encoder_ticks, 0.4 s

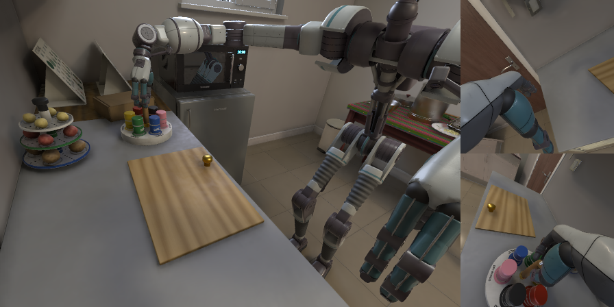R joints 100 74 -78 76 117 -63 -58, 727 -585 968, 1 0 -100, 64 77 0, 25, tips 21 35 153, 30 80 154, 6 81 154. L joints 82 60 -42 115 56 -86 42, 721 318 1080, 0 0 -100, -100 0 0, 119, tips 22 14 152, 30 -130 154, 6 -130 154. Torso joints 455. Base. Camera 1030 312 1311, -56 -63 -53, -78 61 10
3191,2893,1157,2913,3382,1331,1392,25,21,35,153,30,80,154,6,81,154,2982,2729,1569,3359,2686,1070,2531,119,22,14,152,30,-130,154,6,-130,154,455,0,0,2048

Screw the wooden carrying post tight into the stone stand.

3181,2762,1234,2707,3399,993,972,18,21,40,153,30,77,154,6,77,154,2983,2731,1570,3362,2687,1069,2532,119,22,14,152,30,-130,154,6,-130,154,454,0,0,2048
